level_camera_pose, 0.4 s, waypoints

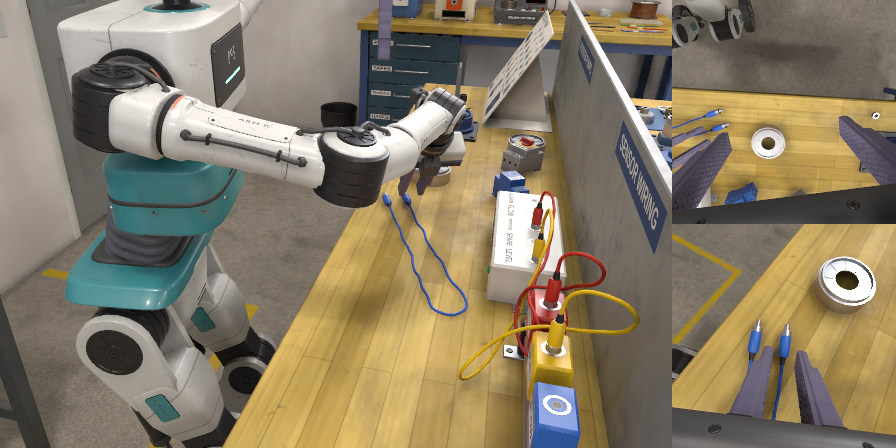R 154 498 1073, -8 81 59, 99 0 13, 27. L 104 264 1299, 0 100 0, 7 0 100, 128. Base. Camera 548, 0 48 88, 100 0 0
R538625518492581559599500513027 L526566575500600500507500600128 B500500500

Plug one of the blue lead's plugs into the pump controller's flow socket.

R538632525492581559599500513027
